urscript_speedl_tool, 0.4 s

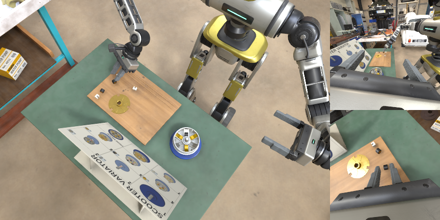R -184 949 562, -54 78 -32, -51 0 86, 27. L 338 695 243, -83 7 56, 55 30 78, 110. Base. Camera 1002, 3 92 39, 100 -3 0

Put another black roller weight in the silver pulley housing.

speedl(in_tool([-0.014, 0.000, 0.035, -0.01, 0.00, 0.01]), a=5) # right
rq_move(193) # right
speedl(in_tool([0.000, 0.000, 0.000, 0.00, 0.00, 0.00]), a=5) # left
rq_move(0) # left
set_base([0.000, 0.000, 0.000])
